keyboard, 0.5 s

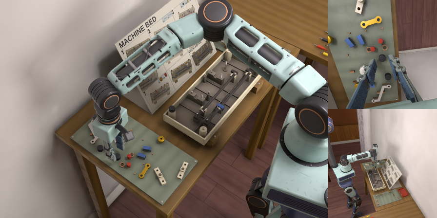R -159 1043 635, 0 100 0, -50 0 -86, 35. Base. Camera 1093, -1 79 61, 100 1 0

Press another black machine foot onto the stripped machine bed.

> f24 w1
